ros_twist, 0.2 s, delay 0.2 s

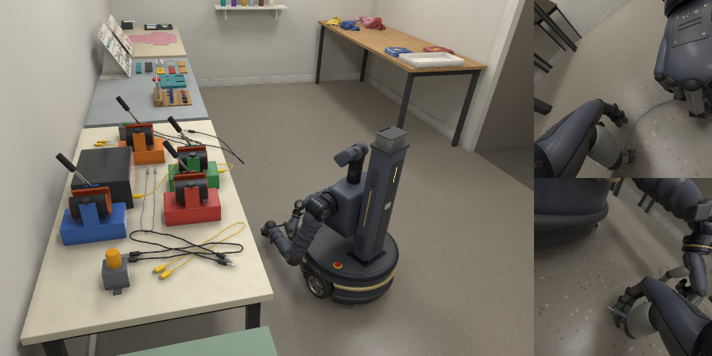R 423 15 15, -11 0 -99, -26 96 3, 7, tips 15 36 124, 24 57 125, 7 58 125, -9 40 59, -20 39 54. L 503 148 23, -3 -9 -100, -91 41 -1, 45, tips 15 -17 124, 24 -77 125, 7 -77 126, -10 -40 66, -21 -39 60. Base. Camera -997 1495 1711, 65 -56 -52, -64 -77 4

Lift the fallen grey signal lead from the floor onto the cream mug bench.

right_twist: {linear: {x: 0.006, y: -0.001, z: 0.044}, angular: {x: 0.01, y: 0.00, z: 0.13}}
right_gripper: {position: 0.000}
right_thumb: {thumb_x: 0.000, thumb_y: 0.000, thumb_z: 0.000}
right_index: {index_x: 0.000, index_y: 0.000, index_z: 0.000}
right_middle: {middle_x: 0.000, middle_y: 0.000, middle_z: 0.000}
right_ring: {ring_x: 0.003, ring_y: 0.004, ring_z: -0.007}
right_little: {little_x: -0.002, little_y: 0.005, little_z: -0.008}
left_twist: {linear: {x: 0.000, y: 0.000, z: 0.000}, angular: {x: 0.00, y: 0.00, z: 0.00}}
left_gripper: {position: 0.045}
left_thumb: {thumb_x: 0.000, thumb_y: 0.000, thumb_z: 0.000}
left_index: {index_x: 0.000, index_y: 0.000, index_z: 0.000}
left_middle: {middle_x: 0.000, middle_y: 0.000, middle_z: 0.000}
left_ring: {ring_x: 0.000, ring_y: 0.000, ring_z: 0.000}
left_little: {little_x: 0.000, little_y: 0.000, little_z: 0.000}
cmd_vel: {linear: {x: 0.000, y: 0.000}, angular: {z: 0.00}}
